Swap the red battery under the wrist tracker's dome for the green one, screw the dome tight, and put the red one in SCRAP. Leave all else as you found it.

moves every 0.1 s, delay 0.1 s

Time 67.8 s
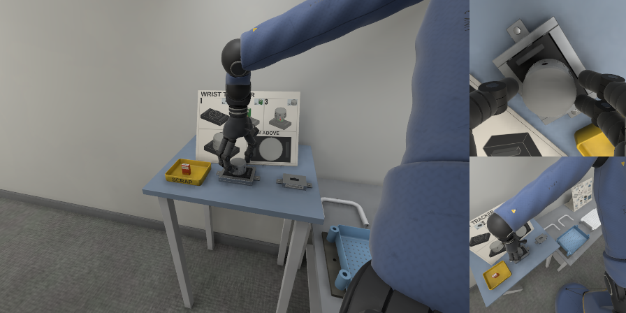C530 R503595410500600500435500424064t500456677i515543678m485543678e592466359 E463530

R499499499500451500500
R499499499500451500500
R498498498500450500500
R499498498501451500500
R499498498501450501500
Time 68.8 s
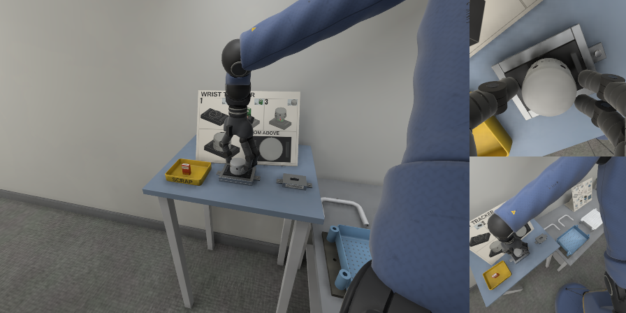C530 R502595410500600500576500435064t500456677i515543678m485543678e591464359 E463530

hold
hold
R500498498500501500500t500505500i500495500m500495500e502507504
R500499499500502500500t500503500i500499500m500499500e506511507
R500499499500502500500t500506499i500496499m500496499e506513509
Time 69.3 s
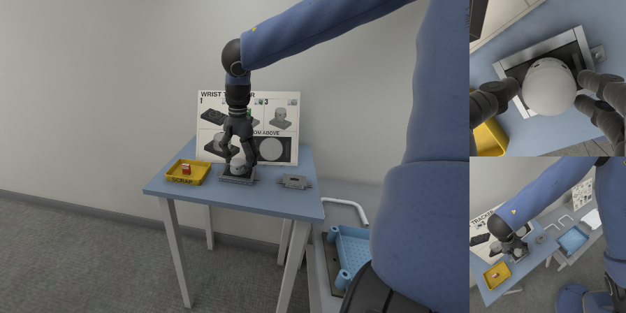C530 R502595410500600500576500435059t500459677i515541678m485541678e592466360 E463530

R499498499500502500500t500503500i500497500m500497500e506512508
R500498498500503500500t500505500i500495500m500495500e504508505
R500498498500504500500t500504500m500496500e501505504
R500499499501509499500t500499500i500500501m500495500e501504504
R500499499501517500500t500506499i500496499m500496499
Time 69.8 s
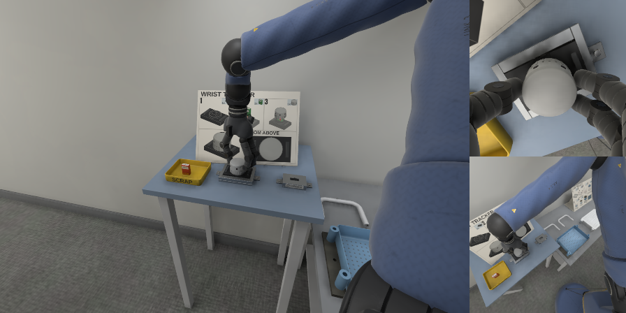C530 R502595410500600500570500428053t500462677i515538678m485537678e594469362 E463530

R500499499500531500500t500514497i500490498m500491498
R500499499500543500500t500521494i500484496m500485496
R500499499500546500500
R500499499500545500500t500520495i500484497m500485497
R501499499500545500500t500519495e501505503
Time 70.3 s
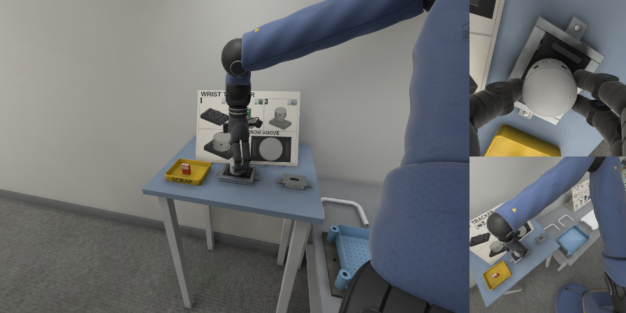C530 R503595410500600500504500400049t500464676i515536678m485536678e596473364 E463530

R500498499500547500500i500485497
R500499498500549499500
R501499498500549499500
R501499498501549500500
R500499498501549500500t500518495i500486497m500486497
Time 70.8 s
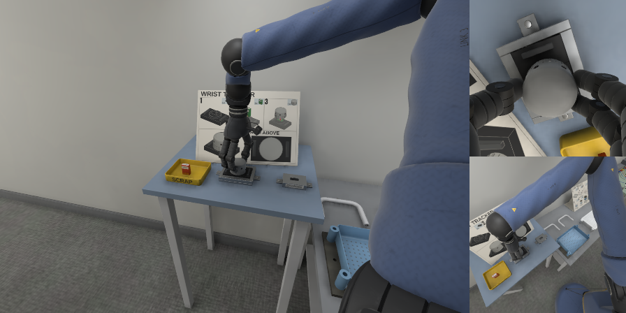C530 R503595410500600500424500434049t500464676i515536678m485536678e598476365 E463530

R500499498500548500500t500517495e505512507
R500499498500548500500
R500499498500548500500
R500499498500545499500
R500499498500539499500
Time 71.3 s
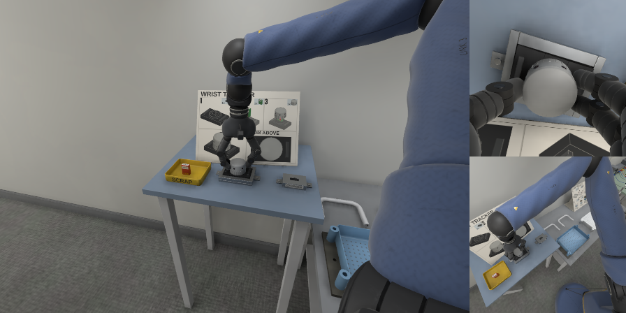C530 R503596409500600500402500517049t500464676i515536678m485536678e600480367 E463530

R499498498500530500500e500501501
R500499498500522500500
R500499498500513500500
hold
hold
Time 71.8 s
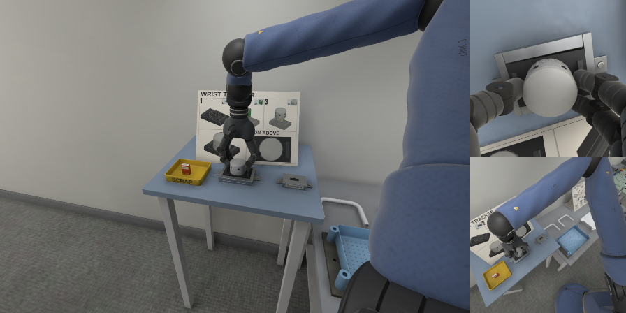C530 R503596409500600500414500550049t500464676i515536678m485536678e601480367 E463530

hold
hold
R499498499500519499500
R499498498500535499500
R499499498500533500500e497496498
R500499498500523500500e496491495
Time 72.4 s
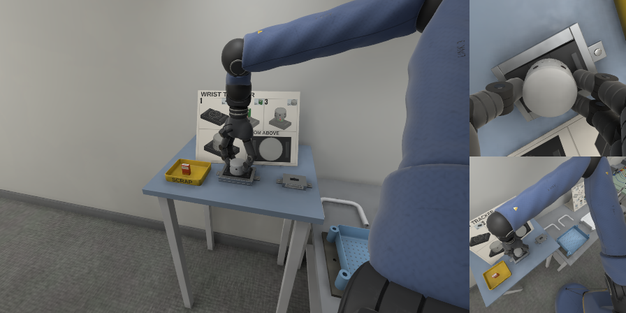C530 R503596409500600500437500577049t500464676i515536678m485536678e600480367 E463530

R500498498500513500500
Rt500519495i500486497m500485497
hold
hold
R500499499500500500500
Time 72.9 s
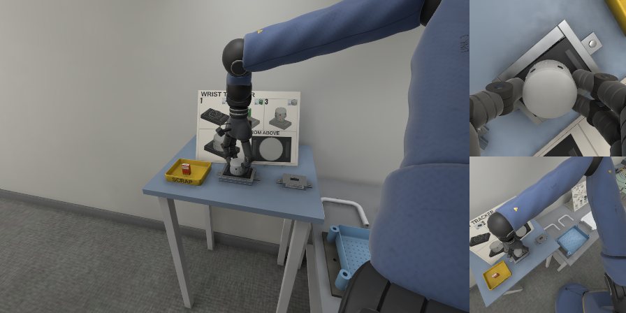C530 R503596409499600500445500583049t500464676i515535678m485537678e600478366 E463530

hold
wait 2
Rt500511497i500492498m500491498
R501498500501502499500t500502500i500499500m500498500
Rt500499500i500501500m500501500
R501498499t500498500i500502500m500502500
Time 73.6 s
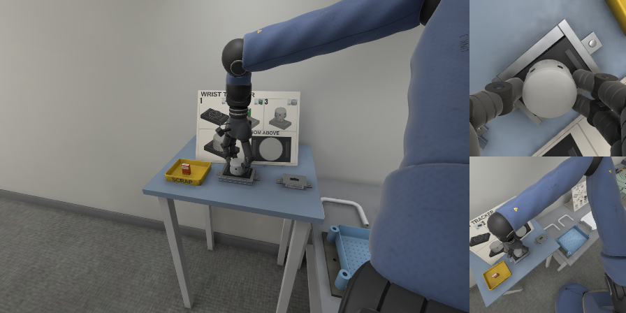C530 R503595409500600500445500583052t500462676i515537678m485537678e599478366 E463530

R500494499500501500500t500497500i500503500m500504500
R500488499t500494500i500506500m500506500
R500480498t500486500i500514500m500514500
R500472498t500484500i500516500m500515500
R499466499m500511500
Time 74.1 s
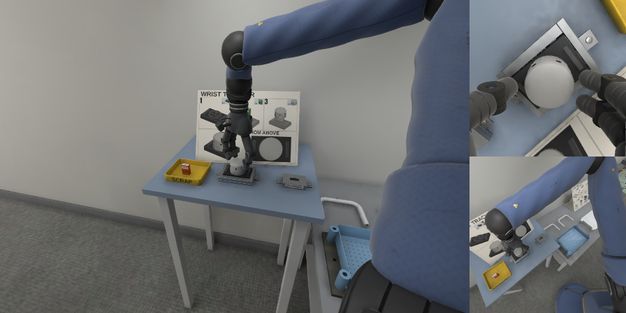C530 R503588409500600500446500584079t500449677i515550678m485550678e600475363 E463530

R499465498
R499466498i500502500
R499470499e495483487
R500478499e493482487
R500485498e493485489
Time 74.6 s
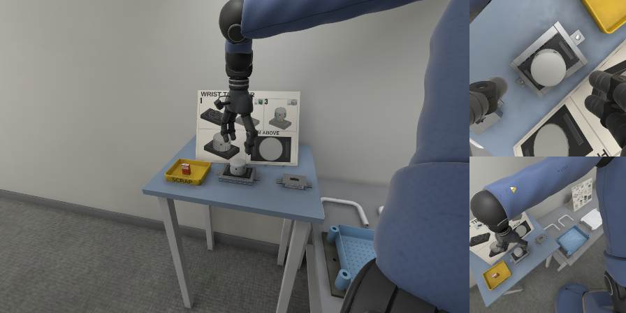C530 R503572409500600500446500584089t500443676i515555678m485555678e598465356 E463530

R500492499e496493495
hold
hold
hold
hold
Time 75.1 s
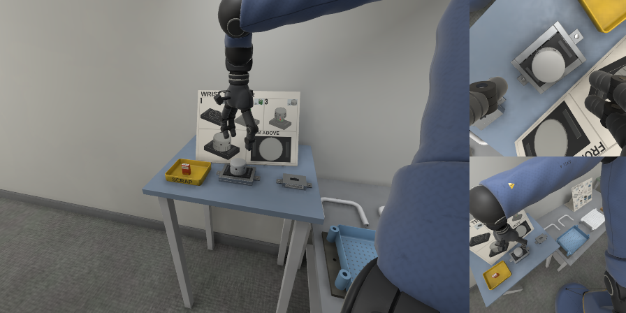C530 R503571409500600500446500584089t500443676i515555678m485555678e597463354 E463530

hold
hold
hold
hold
hold
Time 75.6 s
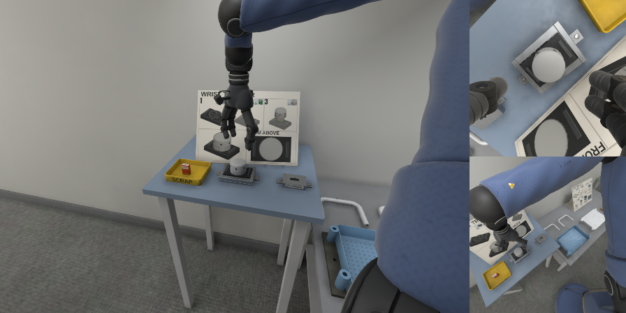C530 R503571409500600500446500584089t500443676i515555678m485555678e597463354 E463530

hold
hold
hold
hold
hold
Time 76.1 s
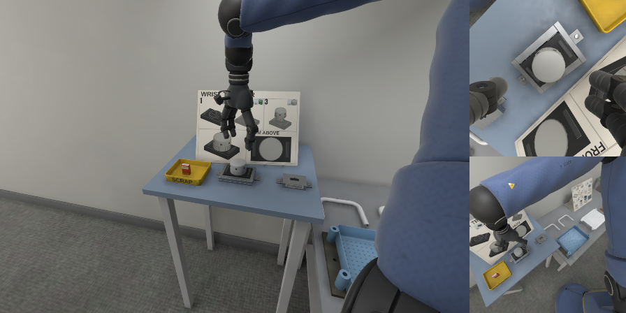C530 R503571409500600500446500584089t500443676i515555678m485555678e597463354 E463530

done
